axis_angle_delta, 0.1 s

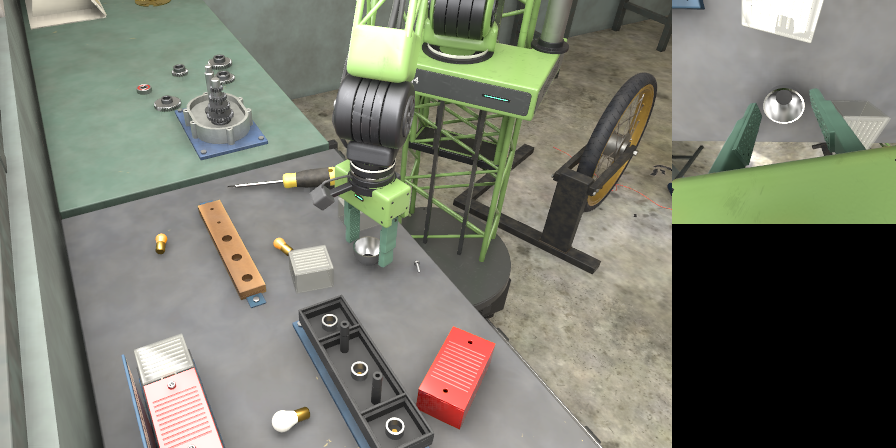R 783 107 950, 0 0 -100, -36 -93 0, 64. Base. Camera 1406 380 1566, -68 -36 -64, -47 88 0

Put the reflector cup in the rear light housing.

gripper: 4.5
base: 0.0 0.0 0.0
